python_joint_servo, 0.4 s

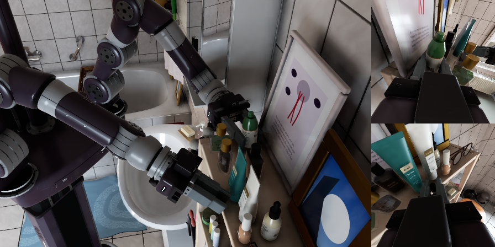R joints -15 -5 50 71 -128 6 129, 634 -57 1493, 92 15 -37, 17 -99 1, 18. L joints 9 26 -12 124 -50 -55 30, 599 136 1498, 87 -49 -9, -49 -87 0, 35. Torso joints 989. Camera 815 -446 2066, -42 62 -66, 83 56 0
right.servo_j([-0.260, -0.096, 0.864, 1.247, -2.235, 0.113, 2.257])
right.gripper.move(0.018)
left.servo_j([0.162, 0.461, -0.208, 2.173, -0.865, -0.956, 0.522])
left.gripper.move(0.035)
torso.move(0.989)

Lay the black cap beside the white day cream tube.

right.servo_j([-0.254, -0.082, 0.872, 1.216, -2.183, 0.099, 2.211])
right.gripper.move(0.009)
left.servo_j([0.162, 0.463, -0.207, 2.173, -0.864, -0.957, 0.520])
left.gripper.move(0.020)
